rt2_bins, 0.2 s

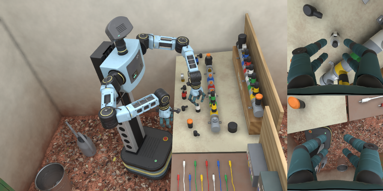R 406 -253 216, 0 0 -100, 12 -99 0, 35, tips 18 -25 131, 19 26 131, -19 25 131, -19 -25 131. L 489 66 98, -1 0 -100, 53 84 -1, 34, tips 19 25 131, 19 -25 131, -19 -25 131, -19 26 131. Base. Camera 902 -1130 1380, -42 61 -67, 89 40 -20

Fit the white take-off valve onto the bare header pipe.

0 128 128 128 128 128 128 176 128 128 128 128 128 128 128 128 128 128 128 128 128 128 123 129 127 128 189 128 124 128 128 132 128 128 132 128 128 124 128 128 128 128
